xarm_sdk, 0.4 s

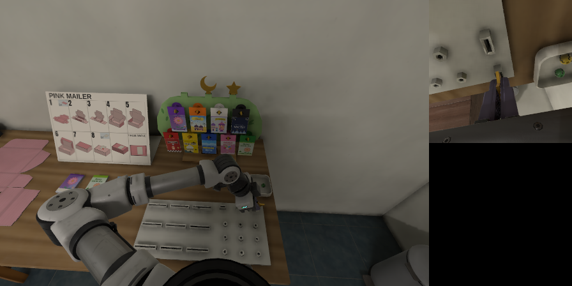R 569 -132 803, -1 -50 -87, 100 -3 0, 4. Base. Camera 252 2 1402, 72 2 -69, 3 -100 0
arm.set_servo_cartesian([569.0, -131.6, 803.4, 179.9, 29.8, 88.3])
arm.set_gripper_position(28)
base.move(0.0, 0.0, 0.0)

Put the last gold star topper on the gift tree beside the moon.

arm.set_servo_cartesian([577.0, -127.4, 837.4, 179.8, 29.8, 88.3])
arm.set_gripper_position(0)
base.move(-0.1, 0.0, 0.0)
